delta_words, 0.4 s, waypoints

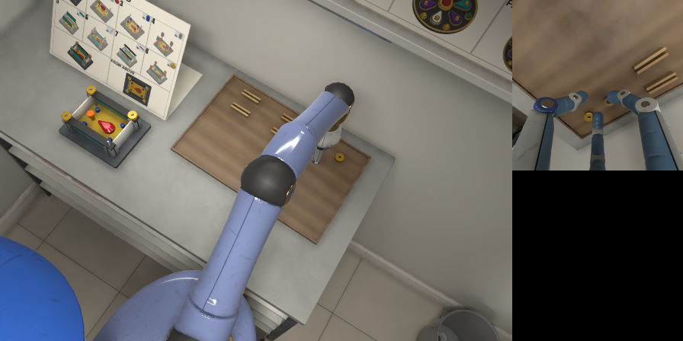R 248 1153 574, 0 100 0, 18 0 98, 33, tips 0 -25 147, 21 12 147, -21 12 147. Base. Camera 2079, 7 91 40, 100 -7 0

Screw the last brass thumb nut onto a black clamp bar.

R right 79 down 19 away 6 ccw 13 open 1t500500500i500500501m500500500
